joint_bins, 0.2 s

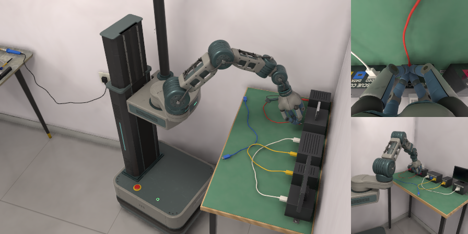R joints 31 -74 41 83 14 33 -26, 652 238 61, 41 10 -91, 46 84 30, 1, tips 0 -11 160, 13 0 159, 0 8 158, -9 0 159. Torso joints 520. Camera 1088 -1202 1401, -47 58 -67, 81 59 -6

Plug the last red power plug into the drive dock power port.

127 130 132 121 128 130 126 0 128 128 128 128 128 128 128 128 128 128 128 128 128
